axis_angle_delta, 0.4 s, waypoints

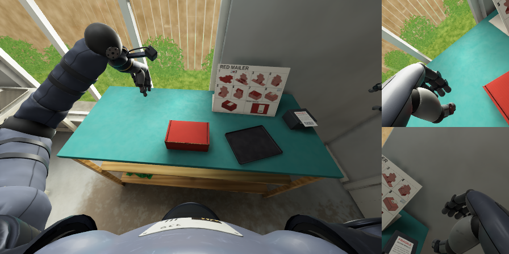R 492 -683 1140, 57 5 -82, 82 7 57, 51, tips 15 13 124, 21 77 125, 4 80 125, -13 83 122, -27 84 109. L 552 180 1129, -7 1 -100, -99 8 7, 19, tips 15 -30 125, 21 -64 125, 4 -64 125, -13 -65 122, -27 -67 109. Base. Head 0 53. Camera 125 0 1448, 61 0 -80, 0 -100 0

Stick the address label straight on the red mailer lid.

right position: 0.0 0.0 0.0; gripper: 3.4; thumb: 0.0 0.9 0.0; index: 0.0 -0.9 0.0; middle: 0.0 -1.1 0.0; ring: 0.0 -1.2 0.0; little: 0.0 -1.2 0.0
left position: 0.0 0.0 0.0; gripper: 2.0; thumb: 0.0 0.1 0.0; index: 0.0 0.0 0.0; middle: 0.0 0.0 0.0; ring: 0.0 0.0 0.0; little: 0.0 0.0 0.0
base: 0.0 0.0 0.0
